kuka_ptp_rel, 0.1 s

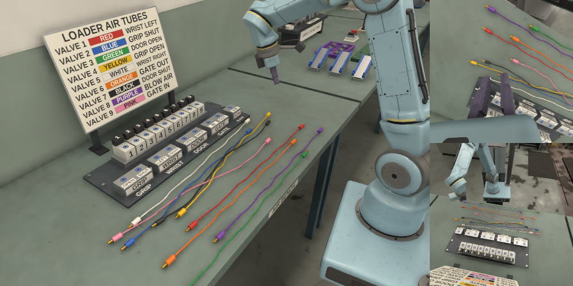R joints 25 19 9 98 -43 92 -67, 461 -172 1060, -26 -15 -95, -50 87 0, 18. Torso joints 470. Base. Camera 160 735 1472, 42 -71 -57, -87 -49 -3

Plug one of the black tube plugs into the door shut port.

PTP_REL {A1 -0.91, A2 0.84, A3 0.11, A4 0.63, A5 -2.16, A6 -0.87, A7 -0.70}
